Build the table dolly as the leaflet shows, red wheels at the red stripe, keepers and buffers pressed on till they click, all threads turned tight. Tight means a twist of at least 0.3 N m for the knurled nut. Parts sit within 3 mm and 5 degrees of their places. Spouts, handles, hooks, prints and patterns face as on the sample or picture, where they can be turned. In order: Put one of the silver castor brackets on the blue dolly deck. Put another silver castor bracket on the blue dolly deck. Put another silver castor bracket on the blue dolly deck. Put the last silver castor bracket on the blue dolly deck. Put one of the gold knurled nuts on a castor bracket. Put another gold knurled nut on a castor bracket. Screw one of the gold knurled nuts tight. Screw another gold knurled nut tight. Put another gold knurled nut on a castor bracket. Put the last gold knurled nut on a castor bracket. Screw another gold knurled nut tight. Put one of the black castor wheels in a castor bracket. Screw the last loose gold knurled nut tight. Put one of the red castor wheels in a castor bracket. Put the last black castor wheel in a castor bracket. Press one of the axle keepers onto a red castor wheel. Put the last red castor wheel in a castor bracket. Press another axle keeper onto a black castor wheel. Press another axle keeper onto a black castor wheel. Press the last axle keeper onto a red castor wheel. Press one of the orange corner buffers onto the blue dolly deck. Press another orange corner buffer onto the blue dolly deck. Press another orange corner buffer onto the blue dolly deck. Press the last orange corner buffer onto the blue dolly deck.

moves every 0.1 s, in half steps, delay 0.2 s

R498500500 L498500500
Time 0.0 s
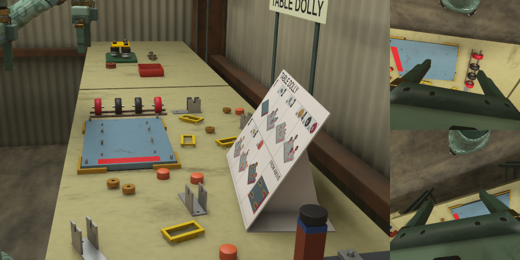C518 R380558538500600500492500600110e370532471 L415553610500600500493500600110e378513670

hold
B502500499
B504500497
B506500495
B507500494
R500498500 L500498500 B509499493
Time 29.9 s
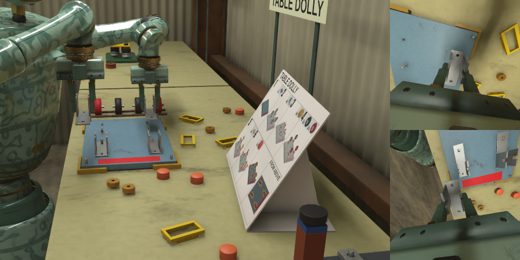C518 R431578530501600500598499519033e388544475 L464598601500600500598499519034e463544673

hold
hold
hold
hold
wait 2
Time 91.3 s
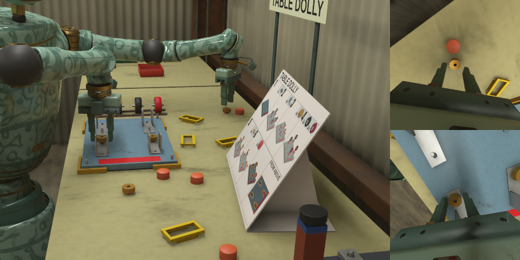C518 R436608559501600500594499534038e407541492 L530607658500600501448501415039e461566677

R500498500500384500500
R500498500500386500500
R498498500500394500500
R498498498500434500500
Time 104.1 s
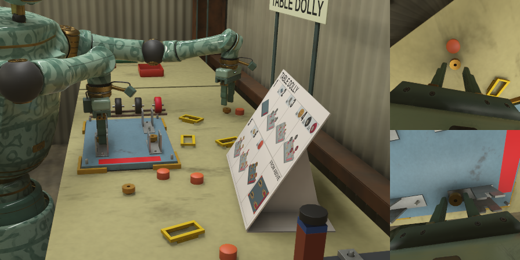C518 R435608559500600500547500412038e407548491 L530607658500600501448501415039e461566677

R500498500500384500500
R498498500500386500500
R498500500500384500500
R498500500500384500500
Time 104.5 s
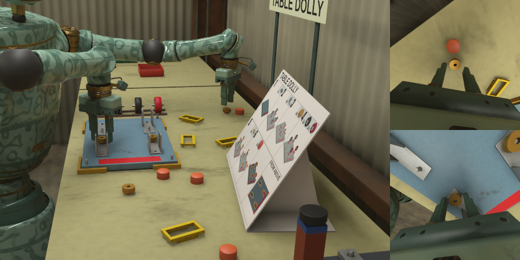C518 R436608559501600500600499491038e407542492 L530607658500600501448501415039e461566677

R498498500500384500500
R498498500500386500500
R498498500500384500500
R498498500500384500500
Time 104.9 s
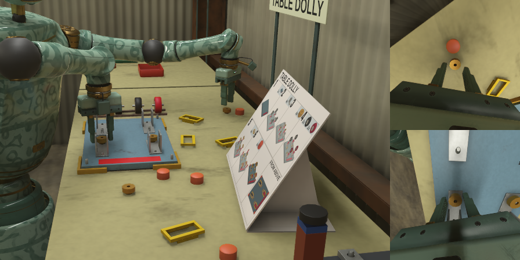C518 R435608559501600500570499572038e407538493 L530607658500600501448501415039e461566677

R500500500500384500500
R500498500500386500500
R498498498500412500500
R498498500500458500500
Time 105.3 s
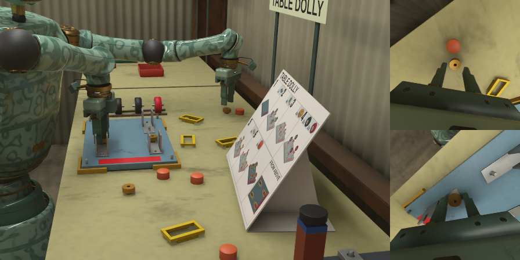C518 R435608559501600501491499600038e406534494 L530607658500600501448501415039e461566677

R498500500498490500500
hold
R500498500500500500500
hold
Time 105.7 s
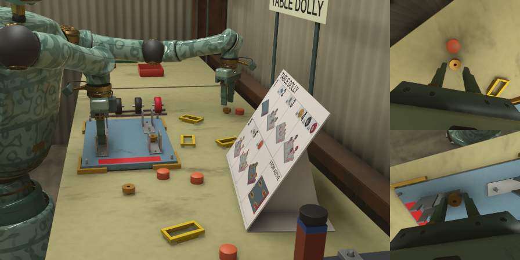C518 R435608559501600500481500598038e406533494 L530607658500600501448501415039e461566677

hold
R498500500500516500461
R498502500500536500500
R498502500500566500500
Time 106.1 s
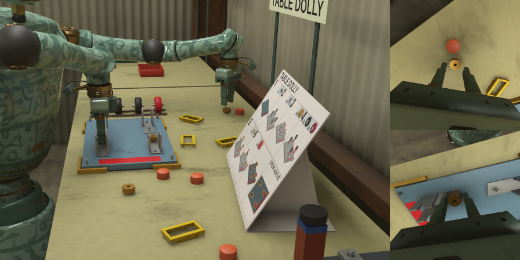C518 R435608559501600500485500599038e406533494 L530607658500600501448501415039e461566677

R498502502500596500500
R498502502500610500500
R498502502500614500500
R498502500500614500500e503528493
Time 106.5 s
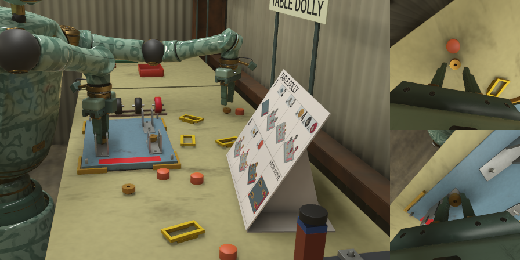C518 R435608559501600500557500582027e407536494 L530607658500600501448501415039e461566677

R498502500502616500500
R498502500502614500500
R498502500500614500500
R498502500500614500500
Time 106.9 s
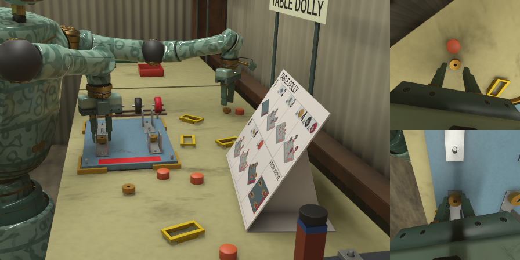C518 R436608559501600500598499520027e407541492 L530607658500600501448501415039e461566677

R498502500500614500500
R498502500500614500500
R496502501500614500500
R496500501500614500500
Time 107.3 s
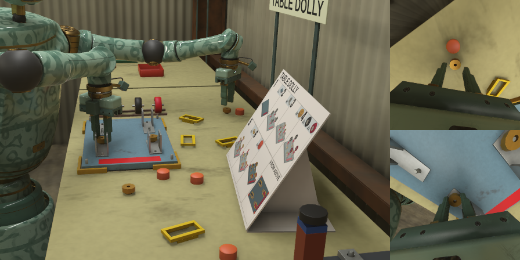C518 R436608559500600500572500430027e407546491 L530607658500600501448501415039e461566677

R496500501500614500500
R496500501500616502500
R496500501500614502500
R496500501500614500500
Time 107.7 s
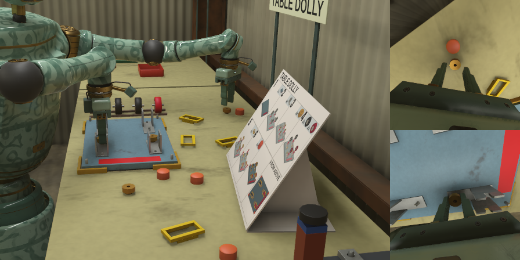C518 R436608559500600500503500400027e407551491 L530607658500600501448501415039e462566677

R496500501500614500500
R496500501500614500500
R496500503500614500500e500542502
R496500503500614500500
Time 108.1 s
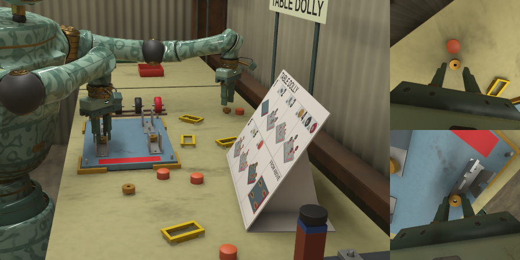C518 R436608558500600500419500441027e407558491 L530607658500600501448501415039e461566677

R496500503502614500500
R496500503502614500500
R496500503502614500500
R498500502502614500500
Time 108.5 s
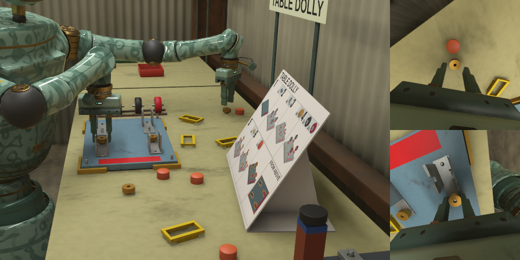C518 R436608558500600500403500523027e407566492 L530607658500600501448501415039e462566677

R498500502500608500500
R498500502500566500500
R498500502500524500500
hold
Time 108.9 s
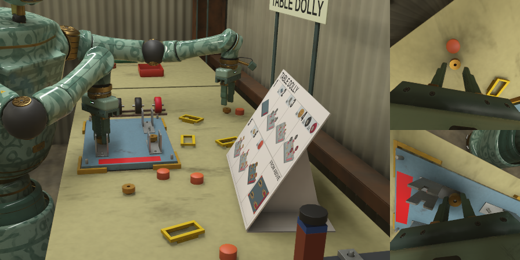C518 R435608558500600501433500574027e407572493 L530607658500600501448501415039e462566677

hold
R498500502500500500511
hold
hold
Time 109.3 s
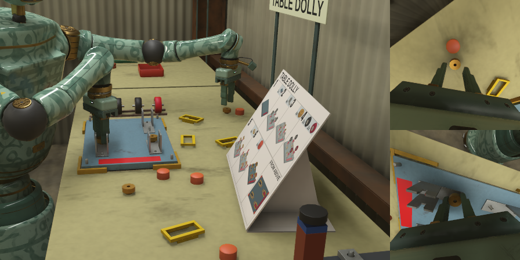C518 R435608558500600501435500576038e407572493 L530607658500600501448501415039e462566677

hold
R500498500500490500500
R500498500500450500500
R500500500502410500500
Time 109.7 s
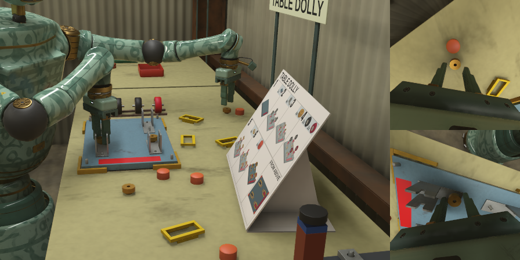C518 R435608559500600501432500574038e407572493 L530607658500600501448501415039e462566677

R498500500502392500500
R498498498500386500500
R500498500500386498500
R500498500500386500500
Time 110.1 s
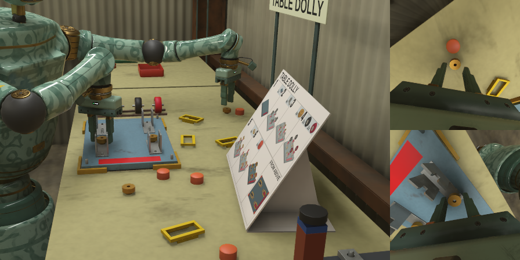C518 R435609559500600501400500506038e407565492 L530607658500600501448501415039e462566677

R500498500500386500500
R500498500500388500500
R498498500502386500500
R498498502502386500500
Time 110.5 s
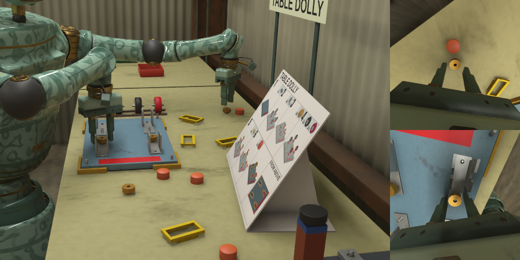C518 R436609559500600500440500420038e408557491 L530607658500600501448501415039e462566677

R498500500500388498500
R498500500500386498500e498478498
R498498500500386500500
R500498500500386500500
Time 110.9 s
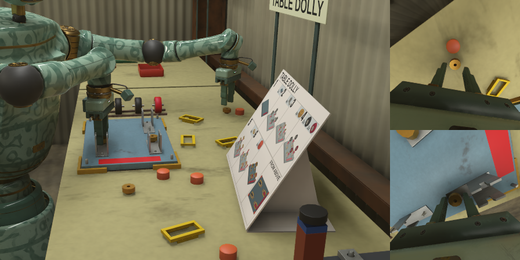C518 R436609559500600500523500403038e407551491 L530607658500600501448501415039e461566677

R500498502500386500500
R498498502500386500500
R498498500500386500500
R498498500500386500500
